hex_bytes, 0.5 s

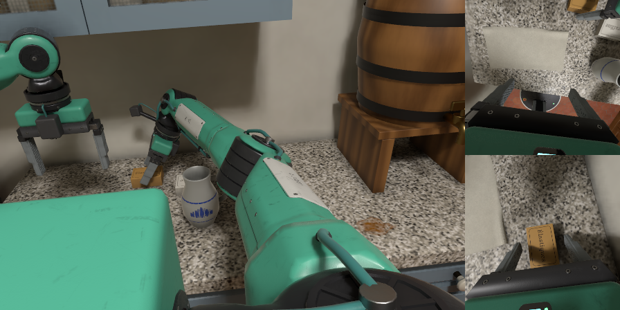R -257 492 783, -53 85 -6, -11 0 99, 85. L -320 327 551, 0 100 0, 99 0 10, 110. Camera 527, -3 50 86, 100 5 0

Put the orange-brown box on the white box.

7CE8018517FF7FC7EF3A3800801800800800800000
